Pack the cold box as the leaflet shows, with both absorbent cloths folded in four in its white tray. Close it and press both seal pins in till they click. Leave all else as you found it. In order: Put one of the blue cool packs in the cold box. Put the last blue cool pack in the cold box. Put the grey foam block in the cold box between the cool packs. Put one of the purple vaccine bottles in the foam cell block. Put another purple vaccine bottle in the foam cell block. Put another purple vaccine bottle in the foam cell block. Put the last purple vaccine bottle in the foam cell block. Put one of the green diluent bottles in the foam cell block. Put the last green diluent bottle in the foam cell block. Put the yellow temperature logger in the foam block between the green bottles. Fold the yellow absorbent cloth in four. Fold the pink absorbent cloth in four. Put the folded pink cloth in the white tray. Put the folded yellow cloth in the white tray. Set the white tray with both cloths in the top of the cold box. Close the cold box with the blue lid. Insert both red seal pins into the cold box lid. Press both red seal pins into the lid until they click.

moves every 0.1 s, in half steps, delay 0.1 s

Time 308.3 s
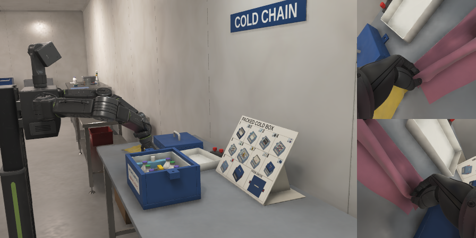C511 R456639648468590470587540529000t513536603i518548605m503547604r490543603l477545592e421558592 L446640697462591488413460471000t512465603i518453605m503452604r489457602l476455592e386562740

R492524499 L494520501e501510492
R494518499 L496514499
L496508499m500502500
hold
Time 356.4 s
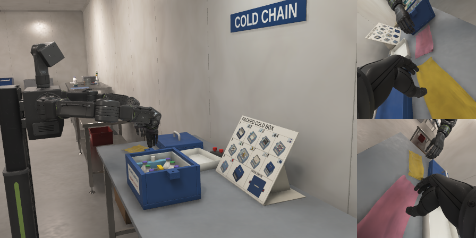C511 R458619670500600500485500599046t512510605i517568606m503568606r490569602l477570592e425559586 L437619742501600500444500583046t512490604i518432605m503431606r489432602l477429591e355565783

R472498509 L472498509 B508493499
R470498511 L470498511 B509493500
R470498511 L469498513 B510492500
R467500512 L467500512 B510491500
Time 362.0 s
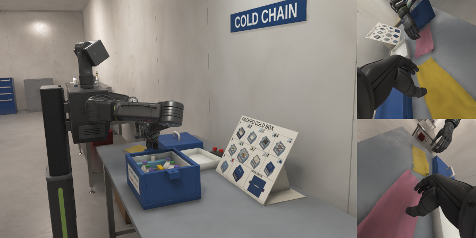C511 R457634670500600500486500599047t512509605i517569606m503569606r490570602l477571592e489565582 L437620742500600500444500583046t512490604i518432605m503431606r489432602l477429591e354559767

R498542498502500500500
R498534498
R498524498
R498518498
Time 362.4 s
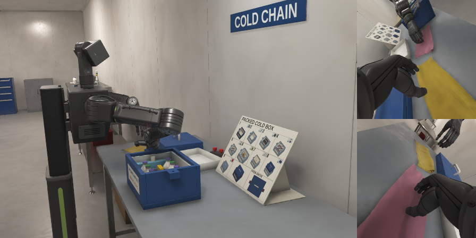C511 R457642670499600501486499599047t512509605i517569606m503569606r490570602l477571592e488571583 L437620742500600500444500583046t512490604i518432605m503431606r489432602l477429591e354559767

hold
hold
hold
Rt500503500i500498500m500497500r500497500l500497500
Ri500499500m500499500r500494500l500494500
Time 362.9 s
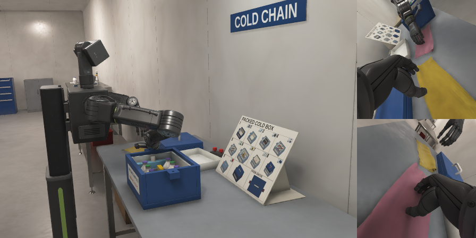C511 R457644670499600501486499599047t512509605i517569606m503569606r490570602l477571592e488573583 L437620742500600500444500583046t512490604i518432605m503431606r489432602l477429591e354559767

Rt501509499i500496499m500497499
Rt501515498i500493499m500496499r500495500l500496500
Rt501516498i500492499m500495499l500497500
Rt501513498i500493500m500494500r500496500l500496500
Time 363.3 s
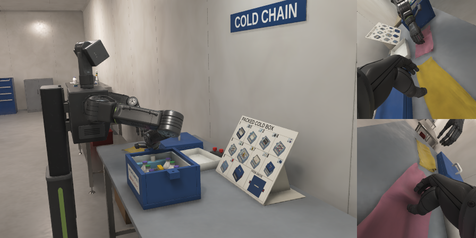C511 R457644670499600501486499599033t513519604i517564605m503565605r490563602l477565592e488573583 L437620742500600500444500583046t512490604i518432605m503431606r489432602l477429591e354559767

Rt500509498i500493499m500494499r500495500l500495500
Rt500507498i500494499m500494499r500494500l500494500
Rt500505499i500494499m500495499r500495500l500495500
Rt500504500m500496500r500496500l500496500
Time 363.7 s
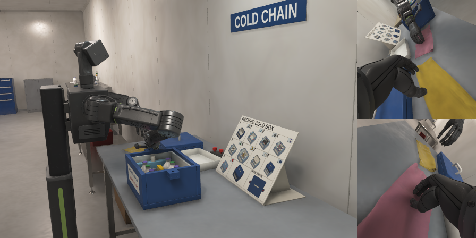C511 R457644670499600501486499599012t514532601i517555604m503558604r490557602l477558592e488573583 L437620742500600500444500583046t512490604i518432605m503431606r489432602l477429591e354559767

Rt500503500i500497500m500496500r500496500l500496500
Rt499491503i500502501m500499501r500501500l500501500
Rt499495502i500502501m500501501r500498500l500497500
Rt500502500i500498500m500500501r500497500
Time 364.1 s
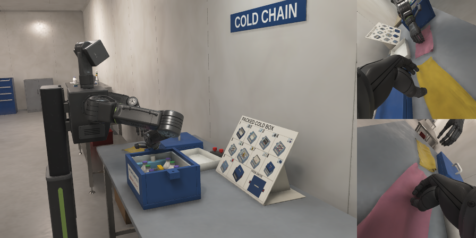C511 R457644670499600501486499599011t513530603i517554604m503555604r490555602l477556592e488573583 L437620742500600500444500583046t512490604i518432605m503431606r489432602l477429591e354559767

Rt501507498m500499500
Rt500505499l500498500
Rt500500501i500499500r500498500l500498500
R501500496t499497501i500501500
Rt500496501i500501501
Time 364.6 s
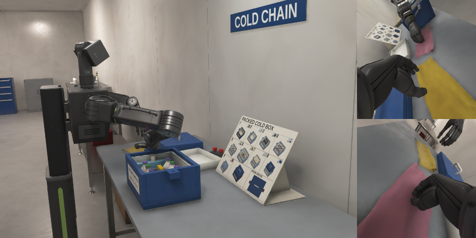C511 R457644670499600501486499599007t513533603i517551604m503554605r490551602l476552592e488573583 L437620742500600500444500583046t512490604i518432605m503431606r489432602l477429591e354559767

Rr500499500l500499500
Rt500497501i500501501
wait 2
Rt500503499i500499499m500499500
Rt501508498i500496499m500498500
Rt501512496i500494498m500497499
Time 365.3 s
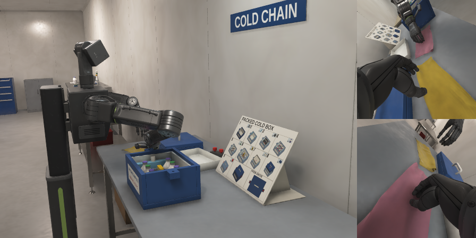C511 R457644670499600501486499599010t513530603i517552605m503554605r490549602l476551592e488573583 L437620742500600500444500583046t512490604i518432605m503431606r489432602l477429591e354559767

hold
Ri500496499m500497499r500499500l501499500
Rt500504499l501498500
Rt499491504i500503502m500501502r500498500
Rt499493504i500500502m500498502l500499500
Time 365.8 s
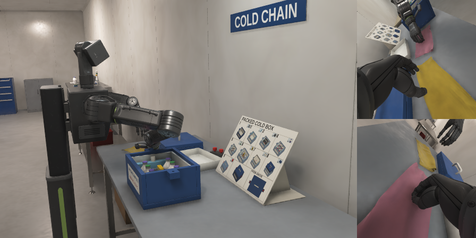C511 R457644670499600501486499599000t513538602i517548604m503551604r490548602l477550592e488573583 L437620742500600500444500583046t512490604i518432605m503431606r489432602l477429591e354559767

Ri500499501
Rt500499500i500501500m501500500r500498500l500498500
Rt501508498i500497499m500498499r500496500l500496500
R498500498t501511496i500495498m500497498r500496500l500496500
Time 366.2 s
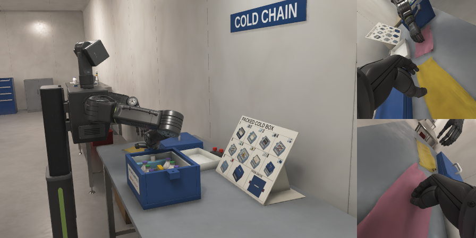C511 R457644670499600501486499599003t513533604i517548605m504550605r490547602l477548592e488573583 L437620742500600500444500583046t512490604i518432605m503431606r489432602l477429591e354559767

R498496498t501507498i500496499m500497499r500498500l500498500
R498490498t500497500i500501500m500501500r500503500l500503500
R498486498t500486502i500509501m500508502r500511500l499510500e504484503
R498484498t500480502i500515501m500514502r500514500l500514500
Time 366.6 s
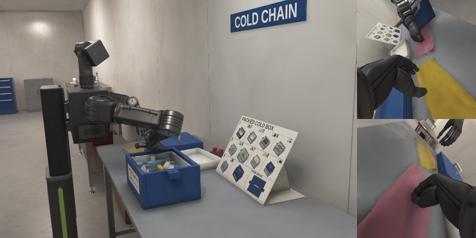C511 R457644670499600501486499599000t513536603i518547605m504548604r490545602l477547592e488573582 L437620742500600500444500583046t512490604i518432605m503431606r489432602l477429591e354559767

Rt500477501i500519500m500516500r500516500l499518500
Rt500478500i500519500m500516500r500516500l499520500
R500496498m500513500r500513500l500513500
Rr500511500l502506500
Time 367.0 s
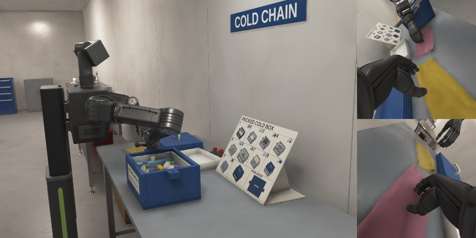C511 R457642670499600501486499599043t513511605i518568605m503566605r489565602l475569592e488571583 L437620742500600500444500583046t512490604i518432605m503431606r489432602l477429591e354560767

Rl502502500
R498498498l501502500
hold
hold
hold
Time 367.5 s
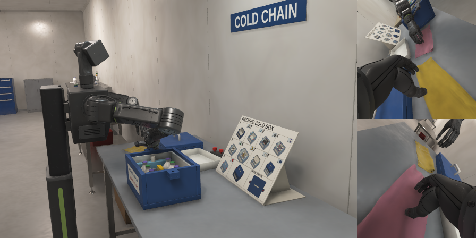C511 R457642670499600501486499599054t513506604i518572606m503572606r489573602l477574592e488571583 L437620742500600500444500583046t512490604i518432605m503431606r489432602l477429591e354560767

R498498498
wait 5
R498504498
R498508498
R498512498
R498512498
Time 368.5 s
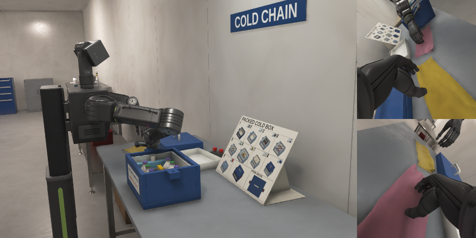C511 R457642670499600501486499599054t513506604i518572606m503572606r489573602l477574592e488571583 L437620742500600500444500583046t512490604i518432605m503431606r489432602l477429591e354560767

R500514498
R498512498
R498510498
Rm500501500
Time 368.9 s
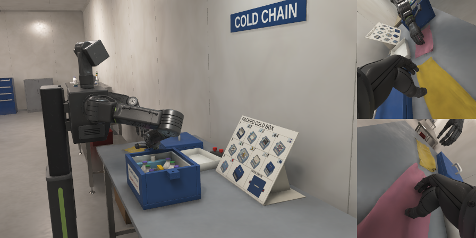C511 R457644670499600501486499599054t513505604i518572606m503572605r489573602l477574592e488573583 L437620742500600500444500583046t512490604i518432605m503431606r489432602l477429591e354560767

Rt500501500
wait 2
Rt500506500i500496500m500496500r500495500l500497500
hold
Rt500503500i500501500m500500501r500495500l500496500
Rt501511500i500496500m500498500r500496500l500496499
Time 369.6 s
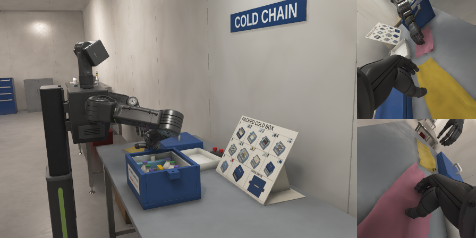C511 R457644670500600501486499599051t512507604i518570605m503570605r489570602l477571592e488573583 L437620742500600500444500583046t512490604i518432605m503431606r489432602l477429591e354560767

Rt501519498i500492499m500496499l500496500
Rt502524497i500488499m500494499r500497500
Rt502521496i500489498m500493499r500496500l500497500
Rt501515497i500490499m500492500r500494500l500494500
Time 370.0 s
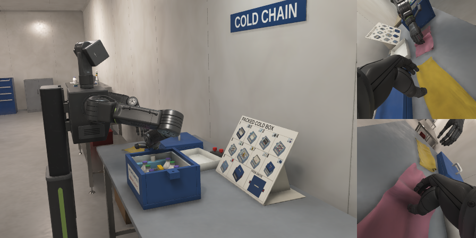C511 R457645670500600501486499599031t513521603i518564605m503566604r490566602l477567592e488573583 L437620742500600500444500583046t512490604i518432605m503431606r489432602l477429591e354560767

Ri500491499m500493500r500493500l500492500
Rt499500501i500496500r500493500l500493500
Rt499495502m500497501r500494500l500494500
Rt499493503r500495500l500495500
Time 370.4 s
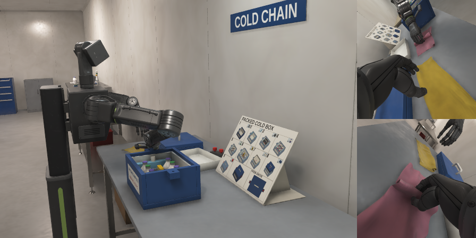C511 R457645670499600501486498599009t514535601i517555604m503558604r490558602l477559592e488573583 L437620742500600500444500583046t512490604i518432605m503431606r489432602l477429591e354560767

Rt500494502i500501501r500496500
Rt500495501
Rt500496501r500498500l500498500
Rt500496501
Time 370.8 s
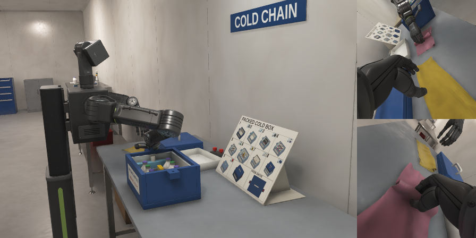C511 R457645670499600501486498599014t513529603i517555604m503557604r490553602l477555592e488573583 L437620742500600500444500583046t512490604i518432605m503431606r489432602l477429591e354560767

Ri500502501
Rt500497501
Rt500500501i500500501m500499500
Rt500505499i500498500m500497500r500499500
Rt501510497i500495498m500496499
Rt501511496i500494498m500495499r500498500l500499500
Rl500498500
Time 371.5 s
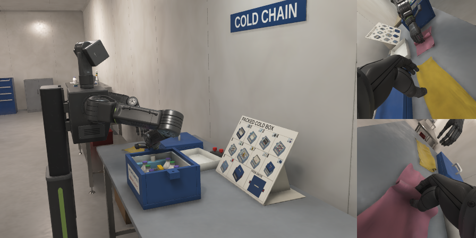C511 R457645670499600501486499599009t513531602i517553604m503554604r490551602l477553592e488573583 L437620742500600500444500583046t512490604i518432605m503431606r489432602l477429591e354560767

Rt500504499
Rt500504499
Rr500499500
Ri500496499m500498500l500499500
Rt500504499
Rr500499500
R500500498t500505498i500496499m500498500l500499500
Rr500499500
R500496498i500495499m500498500
R498492498r500499500
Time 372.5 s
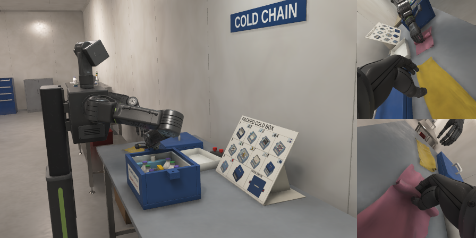C511 R457645670499600501486499599002t513536601i518550604m503551604r490549602l477550592e488573583 L437620742500600500444500583046t512490604i518432605m503431606r489432602l477429591e354560767

R498486498
R498480498t501505498m500498499r500499500l500499500
R498474498
R499468496
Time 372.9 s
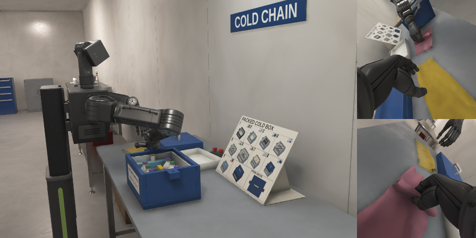C511 R457643670499600501486499599001t513536601i518549604m503550604r490548602l477550592e488572583 L437620742500600500444500583046t512490604i518432605m503431606r489432602l477429591e354560767

R498460498500502500500t500506498
R498454498
R500444498500506500500i499496499
R503436496500506500500i499495499m500498500r500499500
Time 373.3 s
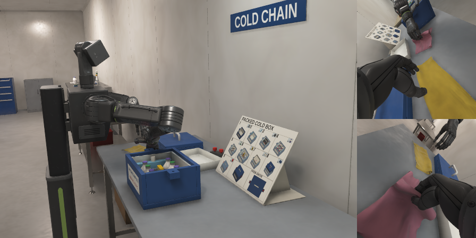C511 R457637670499600501487499599001t514536601i518549604m503550604r490547602l477549592e489568582 L437620742500600500444500583046t512490604i518432605m503431606r489432602l477429591e354560767

R503430496500508500500l500499500e501452494
R503428496500508500500e501448494
R503426496498510500500t501507498m500497500r500499500e498448498
R503426496498510500500i500494498l500499500e497450495
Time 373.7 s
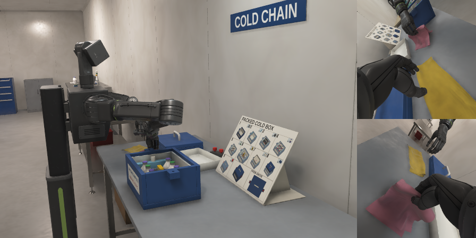C511 R457626670500600501491499600000t513536602i517549604m503549604r490547602l476548592e489560581 L437620742500600500444500583046t512490604i518432605m503431606r489432602l477429591e354559767

R503426496498510500500r500499500e497448493 Le502502500
R503428496500508500500t501508497r500499500l500499500e493448495
R503436496500508500500i500493498m501497499r500499500
R501450496r500499500l500499500
